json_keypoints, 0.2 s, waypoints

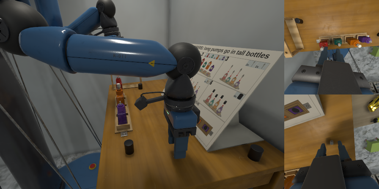R 467 -303 39, 0 0 -100, -10 -100 0, 41. L 340 76 199, 10 -4 -99, -26 -96 1, 27. Base. Camera 341 -562 315, 14 91 -40, 98 -18 -5
{"right": {"points": [466.8, -303.0, 158.5, 470.3, -272.6, 38.6, 464.4, -333.2, 38.5]}, "left": {"points": [328.9, 80.1, 318.3, 334.2, 53.1, 199.2, 346.5, 98.3, 198.7]}, "base": [0.0, 0.0, 0.000]}

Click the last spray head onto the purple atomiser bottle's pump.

{"right": {"points": [467.1, -303.3, 158.1, 470.6, -272.8, 38.2, 464.7, -333.5, 38.1]}, "left": {"points": [336.7, 136.0, 315.5, 341.2, 111.5, 195.8, 347.1, 157.9, 195.6]}, "base": [0.2, 0.1, 0.000]}
